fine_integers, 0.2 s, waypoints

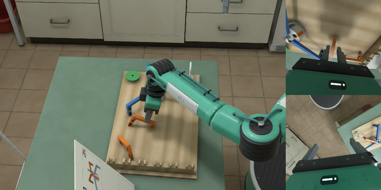R 497 20 1118, 0 0 -100, 0 100 0, 110. L 620 485 915, 20 7 -98, -33 94 0, 25. Camera 193 1358 2032, 31 -62 -72, -91 -42 -3
49732,1953,111805,-3,-31398,28,11000,62046,48470,91525,-4951,28865,495,2488

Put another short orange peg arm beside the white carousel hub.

49752,1946,111788,2,-31401,26,11000,62189,48455,90621,-4934,28871,500,2488
